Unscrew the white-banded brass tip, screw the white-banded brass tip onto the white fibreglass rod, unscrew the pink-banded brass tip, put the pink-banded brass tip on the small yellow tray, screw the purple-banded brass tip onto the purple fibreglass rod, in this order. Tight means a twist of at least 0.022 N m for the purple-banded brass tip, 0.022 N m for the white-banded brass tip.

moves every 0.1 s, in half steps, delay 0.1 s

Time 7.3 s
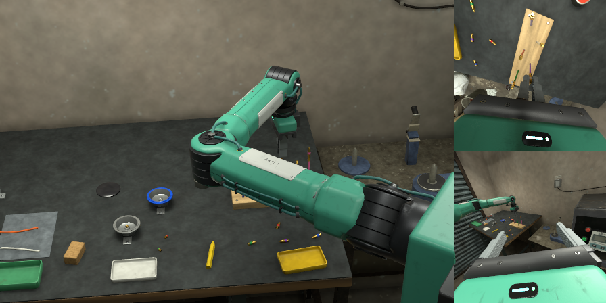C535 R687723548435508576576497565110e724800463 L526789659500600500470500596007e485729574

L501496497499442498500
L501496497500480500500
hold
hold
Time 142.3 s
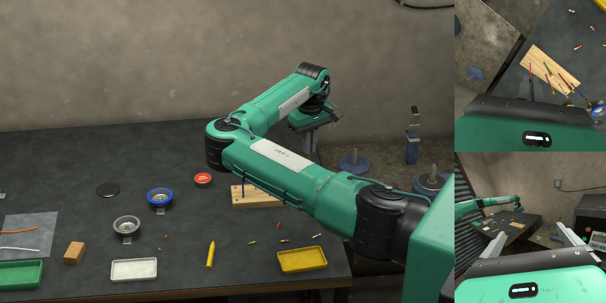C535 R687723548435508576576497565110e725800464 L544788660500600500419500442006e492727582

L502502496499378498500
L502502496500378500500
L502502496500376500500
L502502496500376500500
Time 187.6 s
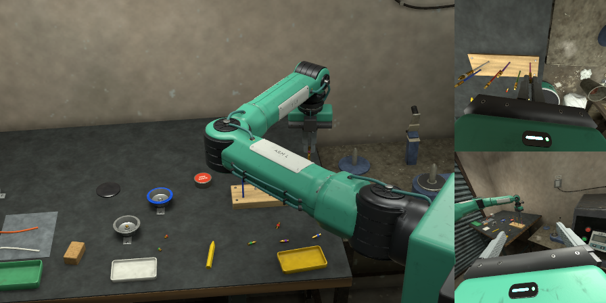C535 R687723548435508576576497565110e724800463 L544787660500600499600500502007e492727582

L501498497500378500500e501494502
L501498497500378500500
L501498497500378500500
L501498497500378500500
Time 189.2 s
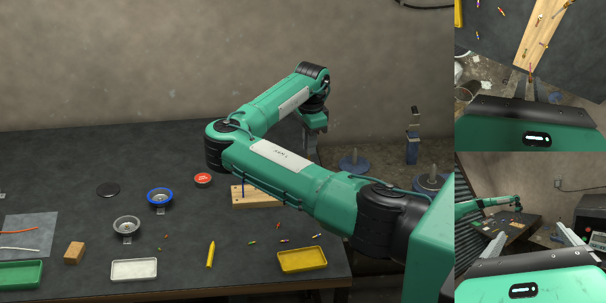C535 R687723548435508576576497565110e724800463 L544788660500600500480500598016e492727582

L499494498502622499500
L501498497500622500500
L501498497500622500500
L501498497502622499500
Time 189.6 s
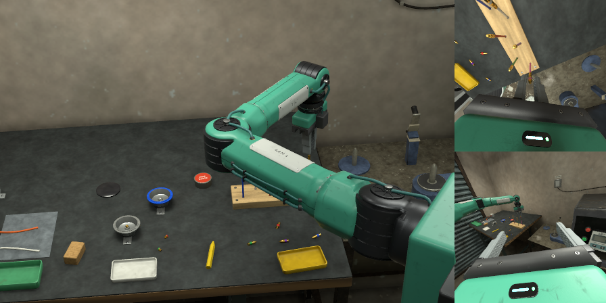C535 R687723548435508576576497565110e725800463 L544787660500600499563500578016e492726582

L499496498502622499500
L500496496503622501500
L501498497501622502500
L501498497500622500500e505498504
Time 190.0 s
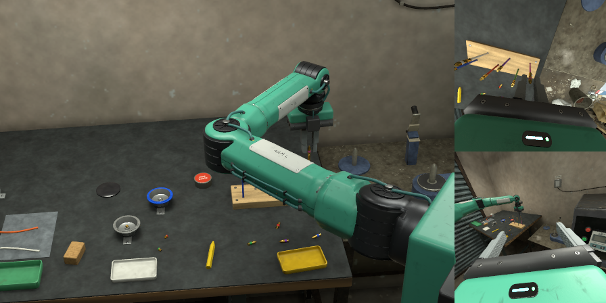C535 R687723548435508576576497565110e725800463 L544787660500600500600500501016e492727582

L501498497500622500500
L501496497502622499500
L501496497502622499500
L501496497500622500500
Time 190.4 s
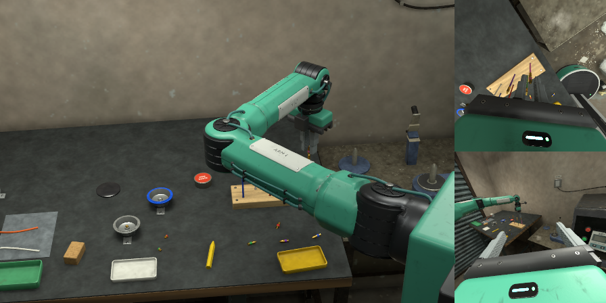C535 R687723548435508576576497565110e724800463 L544787660501600500564499424016e492727582

L501498497501622502500
L501498497500622500500
L501496497500622500500e502494503
L501496497500622500500
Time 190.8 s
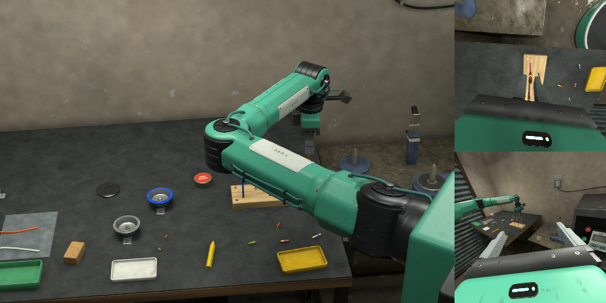C535 R687723548435508576576497565110e724800463 L544787660500600500482500402016e492727582

L501496497502622499500
L501498497500622500500
L501498497500620500500
L501498497501620502500
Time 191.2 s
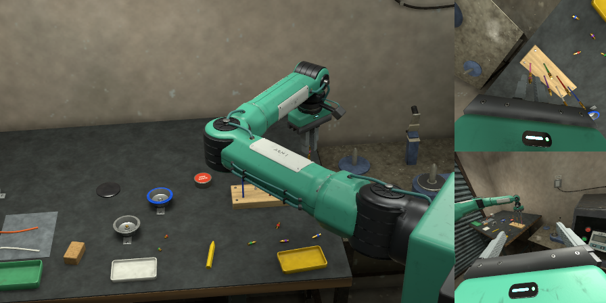C535 R687723548435508576576497565110e724800463 L544787660501600500408500461016e492726582

L501498497501622502500
L501496497500614500484
L501496497500574500500
hold
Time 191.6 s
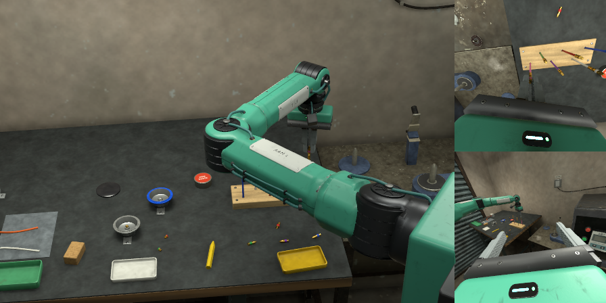C535 R687723548435508576576497565110e724800463 L544787660501600500405501531007e492727582

hold
L501498497500492500500
L501498497500452500500
L501498497500406500500e502494503
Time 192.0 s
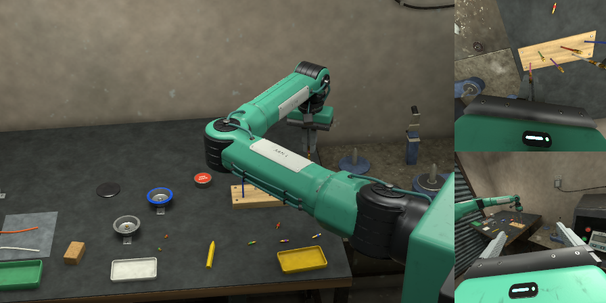C535 R687723548435508576576497565110e724800463 L544787660500600500405500531007e492727582

L501498497500384500500
L501498497500380500500
L501498497500378500500
L501498497500378500500
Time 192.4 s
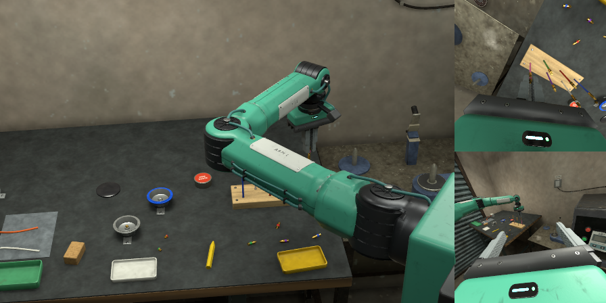C535 R687723548435508576576497565110e724800463 L544787660500600500419500441007e492726582

L501498497500378500500
L501498497502378499500
L501498497502378499500
L501496497500378500500
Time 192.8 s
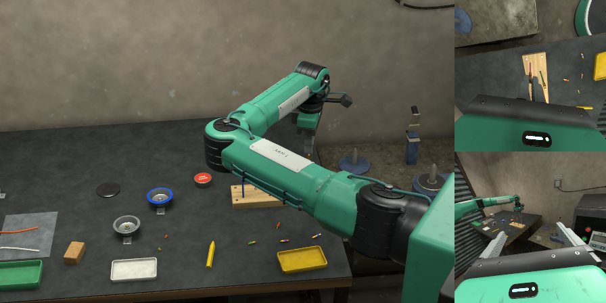C535 R687723548435507576576497565110e724800463 L544787660500600500483500401007e492727582

L501498497500378500500
L501498497500378500500e501494502
L501498497502378499500
L502496499500378500500
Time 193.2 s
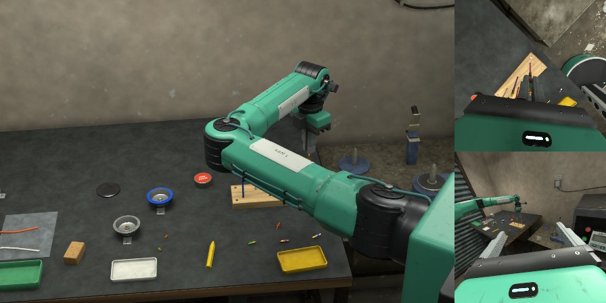C535 R687723548435508576576497565110e724800463 L544787660501600500573499432007e492726582

L502498499500378500500
L502498499500378500500
L501498497500378500500
L501498497500378500500
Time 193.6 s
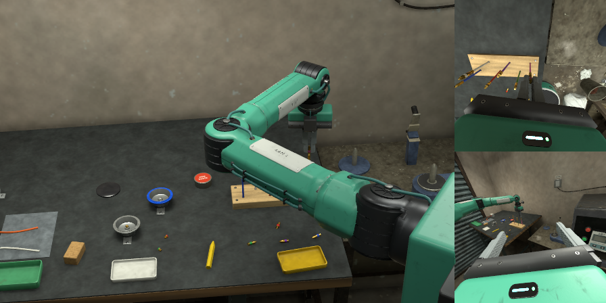C535 R687723548435508576576497565110e724800463 L544787660501600500600500502007e492726582

L501498497500378500500
L501498497500378500500
L501498497500380500500
L501498497500380500500e503494505
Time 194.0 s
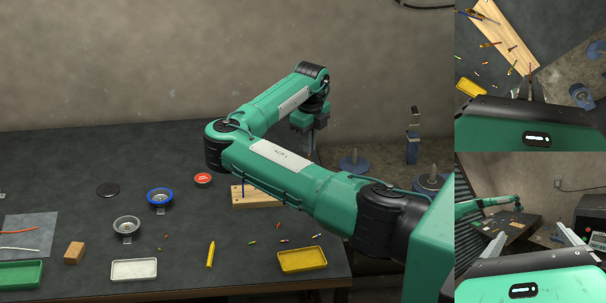C535 R687723548435508576576497565110e724800463 L544787660501600500553500585007e492727582

L501498497500378500500
L501498497500378500500
L501498497500378500500
L501498497500386500500
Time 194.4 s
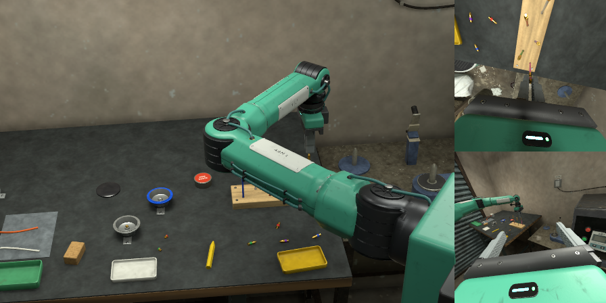C535 R687723548435508576576497565110e724800463 L544787660500600500480500598007e491726582

L501498497499426498500
hold
L501498497500496500500
hold
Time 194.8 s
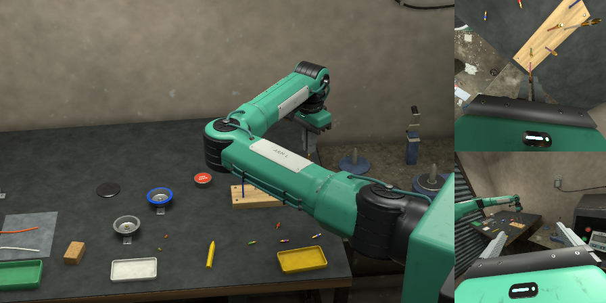C535 R687723548435508576576497565110e724800463 L544787660501600500440500580007e491727582

hold
L501498497500546500510
L501498497500592500509
L501496497500612500500
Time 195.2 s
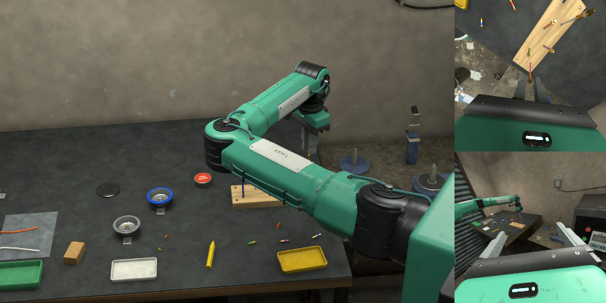C535 R687723548435508576576497565110e724800463 L544787660500600500458500591017e492727582

L501496497500614500500
L501496497500614500500
L501498497501614502500e501492502
L501498497503614501500
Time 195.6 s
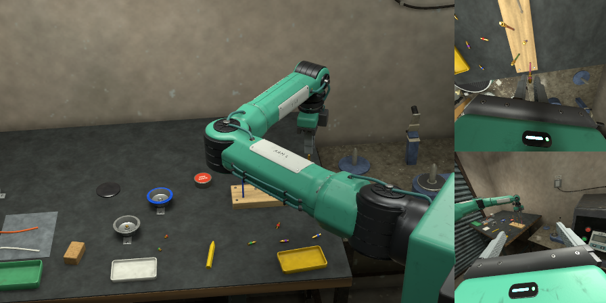C535 R687723548435508576576497565110e724800463 L544787660501600499538501592016e492727582

L499496498502614499500
L500496496500614500500
L501496497500616500500
L501498497500614500500
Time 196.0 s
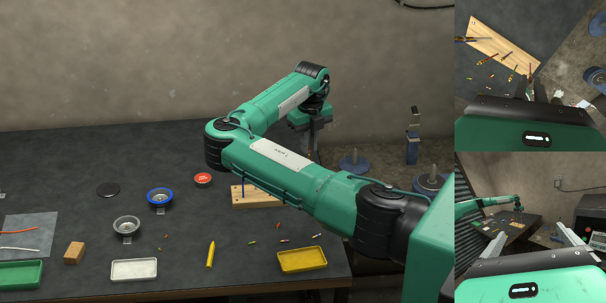C535 R687723548435508576576497565110e724800463 L544787660500600500594500535016e492726582

L501498497500614500500
L501498497502614499500
L501496497502614499500
L501496497500614500500
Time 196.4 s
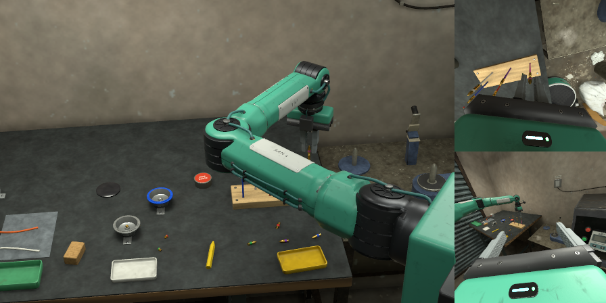C535 R687723548435508576576497565110e724800463 L544787660501600500589499454016e492727582

L501496497501614502500
L501498497500614500500
L501498497500614500500e501492502
L501498497500614500500
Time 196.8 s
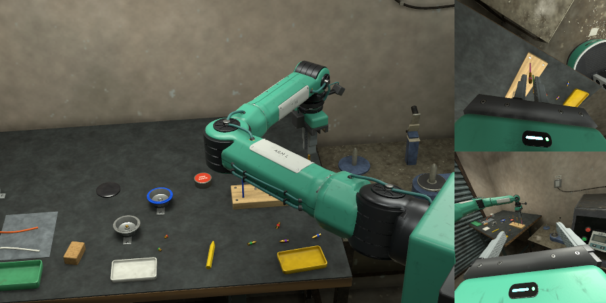C535 R687723548435508576576497565110e724800463 L544787660500600499527499404016e492727582

L501496497502614499500
L501498497500614500500
L501496497500614500500
L501496497500616500500
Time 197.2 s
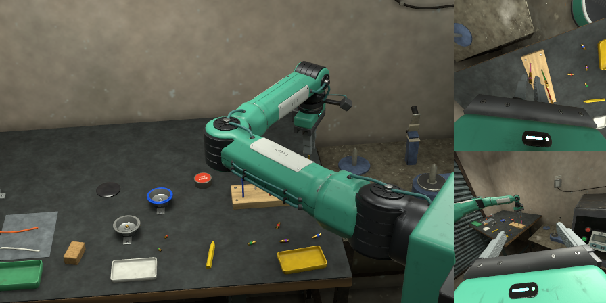C535 R687723548435508576576497565110e724800463 L544787660500600500447500415016e492726582

L501496497500616500500
L501498497500614500500
L501498497500606500484
L501498497502568499500
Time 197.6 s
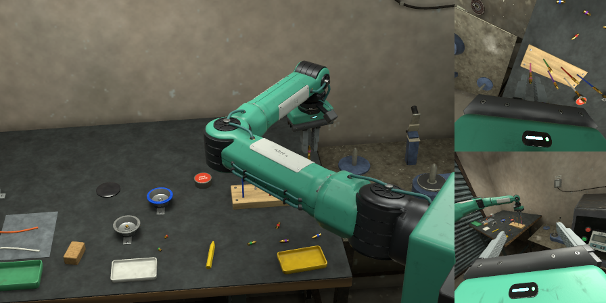C535 R687723548435508576576497565110e724800463 L544787660500600499402500481016e492726582

L501496497502526499500
L501496497
L501496497500492500500
L501496497500454500500
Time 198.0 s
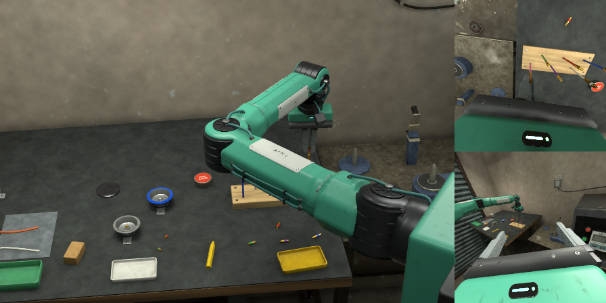C535 R687723548435508576576497565110e724800463 L544787660501600500400501501007e492727582

L501496497500412500500
L501496497500390500500
L501496497500386500500e503494505
L501496497500386500500
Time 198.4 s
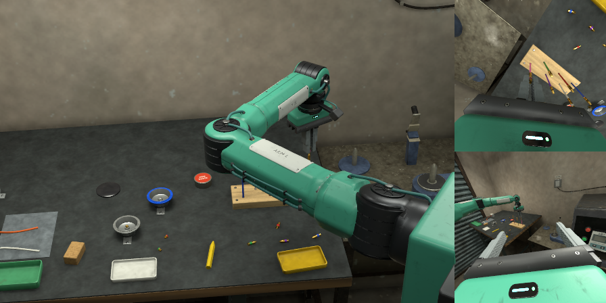C535 R687723548435508576576497565110e724800463 L544787660501600500418500443007e492727582

L501494497500386500500
L501494497500386500500
L501494497500386500500
L501494497500386500500
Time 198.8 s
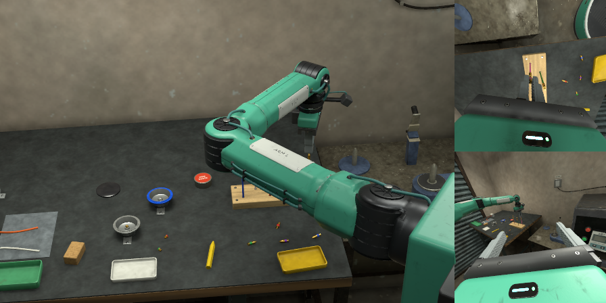C535 R687723548435508576576497565110e725800463 L544787660500600499486499401007e492726582

L501494497500386500500
L501494497500384500500
L501494497501384502500
L501494497501386502500
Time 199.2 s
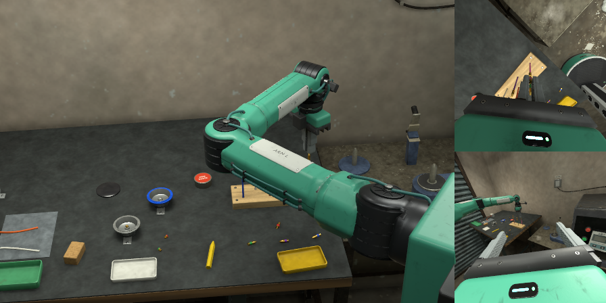C535 R687723548435508576576497565110e725800463 L544787660501600499564499423007e492727582

L501492497500386500500e502492503
L501492497500386500500e504496502
L501492497500386500500e502496503
L501492497501386502500e504502502
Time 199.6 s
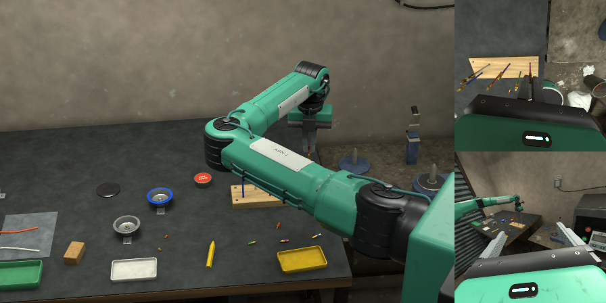C535 R687723549435508576576497565110e724800463 L544787660500600499600499495007e492726582

L501492497500386500500e505504504
L501492497500386500500e505504504
L501492497500384500500e502498503
L501498497500386500500
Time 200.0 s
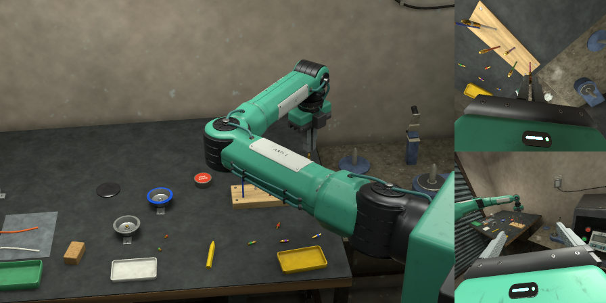C535 R687723548435508576576497565110e724800463 L544786660501600500572500570007e492726582

L501498497500386500500
L501498497498386501500
L500496496498386501500
L501496497500386500500
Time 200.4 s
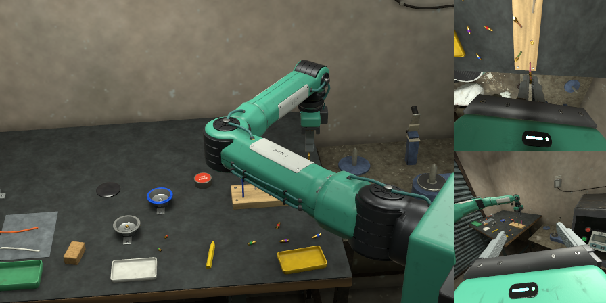C535 R687723548435508576576497565110e725800463 L544786660500600500497500600007e492726582

L501496497500394500500
L501496497500432500500
L501498497500472500500
hold
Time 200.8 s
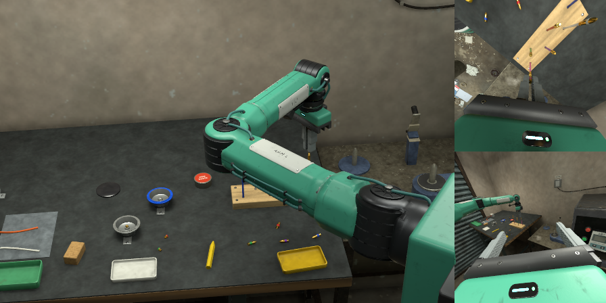C535 R687723548435508576576497565110e725800463 L544786660500600500440501580007e492727582

hold
L501490497
L500480496500502500500
L498468489501504502500
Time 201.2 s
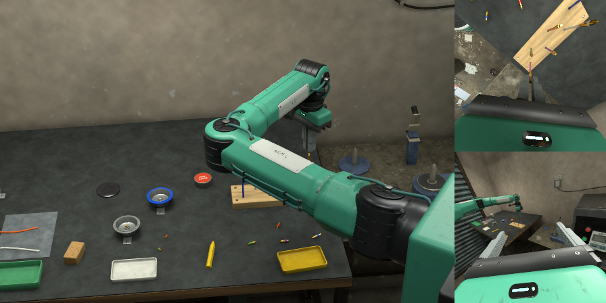C535 R687723548435508576576497565110e725800463 L544785660501600500440501580007e492727582

L498462478504510502500
L494464452507526508500
L489470425509540511500
L486478396510556517500
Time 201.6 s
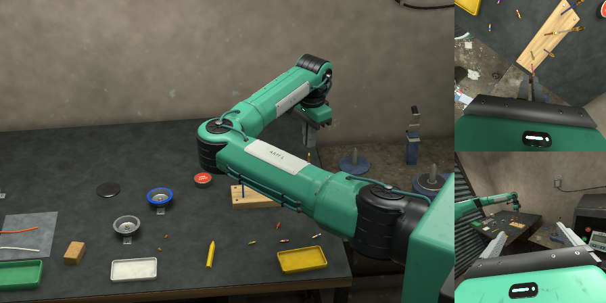C535 R687723548435508576576497565110e725800463 L543778652496600505454494589007e485724576

L486484380511564522500
L483488372510568524500
L484494374508568528500
L485508383506564529500
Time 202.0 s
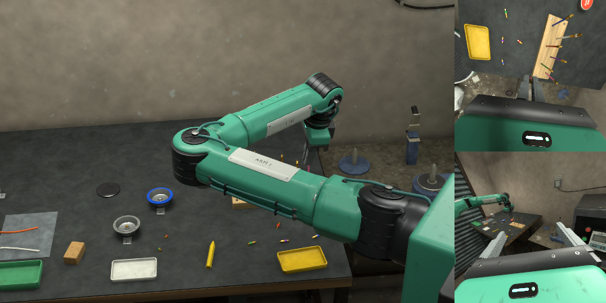C535 R687723548435507576576497565110e725800463 L540776630486598516496483598007e476720563

L487526393503560528500
L487552410499552526500e481490460
L488570423499546526500e492494479
L491582431499544526500
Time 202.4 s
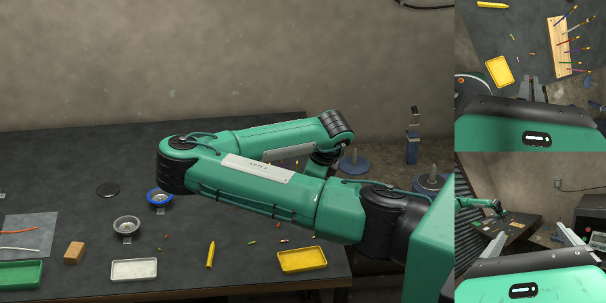C535 R687723548435507576576497565110e724800463 L537783609476593526539485591007e470716551

L492586432498542524500
L493580439497538523500
L494572443497534523500
L495552456499526517500
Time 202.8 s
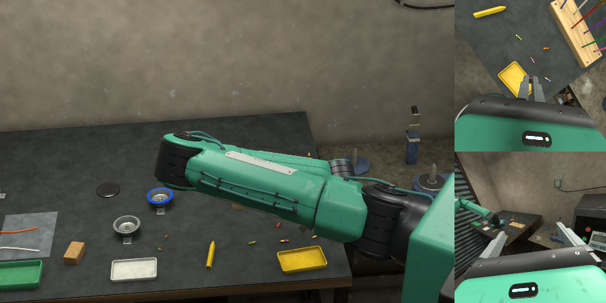C535 R687723548435508576576497565110e724800463 L535801596468589534566495575007e470715551

L496532470500516512500
L498514485
L500504493498502501500
hold
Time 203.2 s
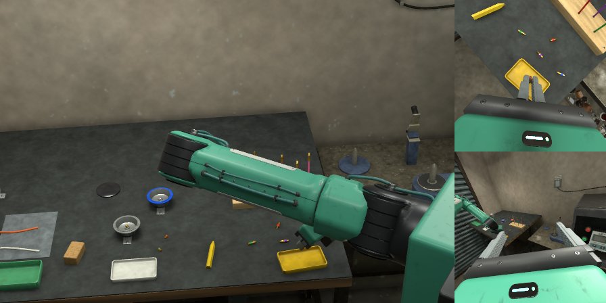C535 R687723548435508576576497565110e724800463 L534808591466586537573500568007e472716555

L501498497500500500500
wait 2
L499506498
L497518499
L494530501
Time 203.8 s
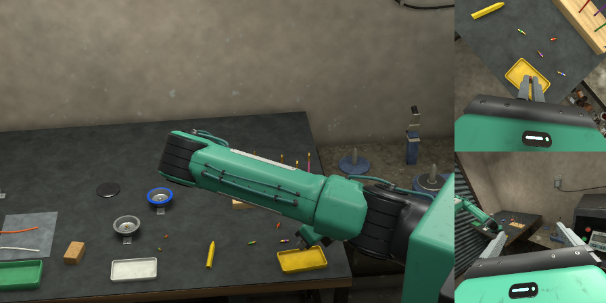C535 R687723548435508576576497565110e724800463 L534808591466587537573500568007e472716556

L493538500
L495532499
L497522499
L501512497
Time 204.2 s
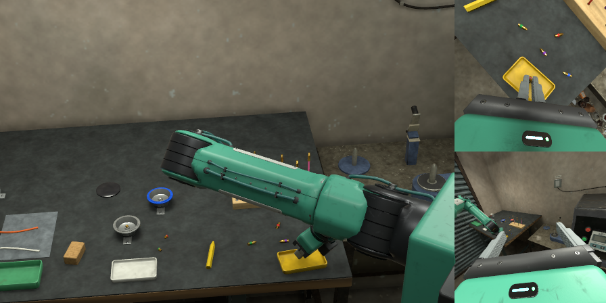C535 R687723548435508576576497565110e724800463 L533815591466587537573500568007e473718559

L501506497
hold
hold
hold
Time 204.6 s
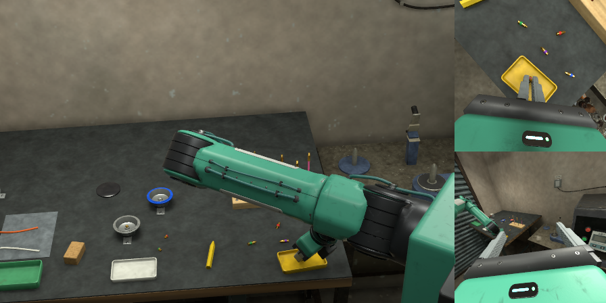C535 R687723548435508576576497565110e724800463 L533818591466587536573500568007e474719560

L501498497500500500515
hold
hold
hold
hold
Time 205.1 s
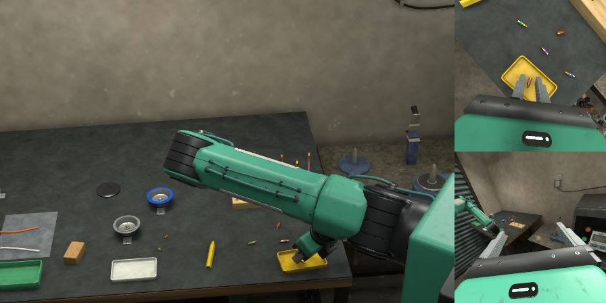C535 R687723548435508576576497565110e724800463 L533818591466587536573500568022e474719560

hold
hold
L502488496501500502504
L502474496500502500500
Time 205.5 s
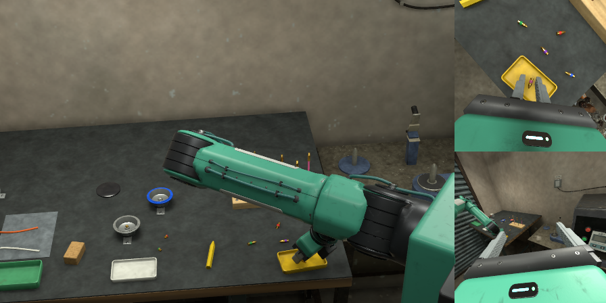C535 R687723548435508576576497565110e724800463 L533818591466587536573500568022e474719560

L501458497496510498500
L497446499492520495500
L492440507486540492500e464448414
L486446516482560490500
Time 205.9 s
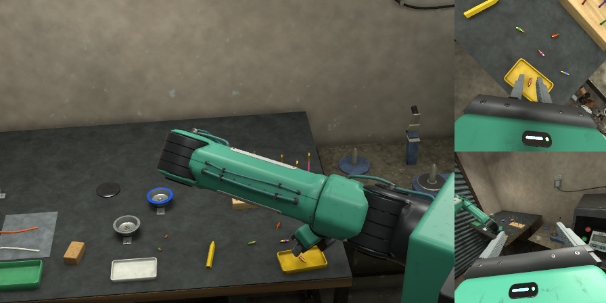C535 R687723548435507576576497565110e724800463 L533810591470588536578501563026e471714553

L482458520481576488500
L483472522484582486500
L485484521490580483500
L486492520495576484500e506448464
